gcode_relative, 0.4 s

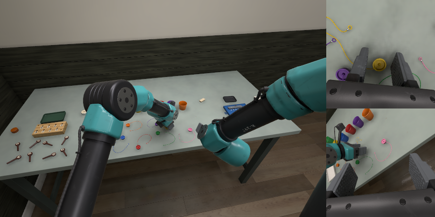R 477 -257 203, 83 -3 -55, -28 -88 -38, 94. L 707 -112 25, 25 -36 -90, -82 -57 0, 43. Camera 54 -9 729, 75 -8 -66, -11 -99 0

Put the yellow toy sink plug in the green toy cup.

T2 G91 G1 X-0.1 Y-0.1 Z-3.8
